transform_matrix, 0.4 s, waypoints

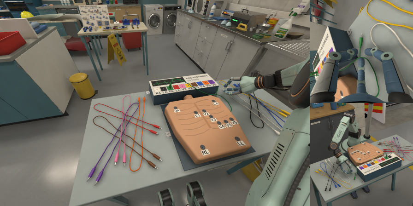R 510 -350 52, 67 25 -70, -66 -24 -71, 20, tips 0 -18 147, 16 9 146, -16 9 146. Base. Head -13 46. Camera 80 192 484, 68 -16 -72, -22 -97 0
matrix: 0.348 -0.659 0.667 0.510 -0.937 -0.241 0.252 -0.350 -0.005 -0.713 -0.701 0.052; gripper: 0.020; thumb: 0.000 -0.018 0.147; index: 0.016 0.009 0.146; middle: -0.016 0.009 0.146
base: 0.000 0.000 0.000
head: -0.225 0.799

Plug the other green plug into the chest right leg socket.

matrix: 0.347 -0.659 0.667 0.510 -0.938 -0.242 0.250 -0.349 -0.003 -0.712 -0.702 0.046; middle: -0.016 0.009 0.147
head: -0.223 0.799
